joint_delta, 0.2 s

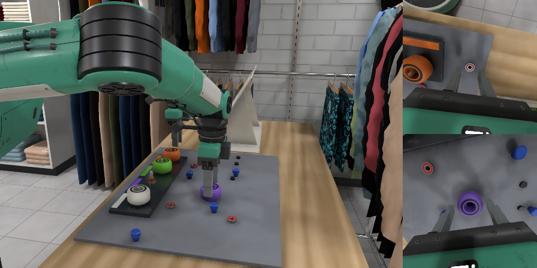R joints 101 23 -116 93 -81 67 -97, 604 -86 46, 0 0 -100, 30 95 0, 68. L joints 96 52 -109 113 -92 75 -136, 528 249 50, 0 0 -100, 30 95 0, 36. Torso joints 553. Base. Camera 503 -834 421, 10 95 -30, 100 -10 1

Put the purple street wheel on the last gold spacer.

R489498496496491491502500 B500500500
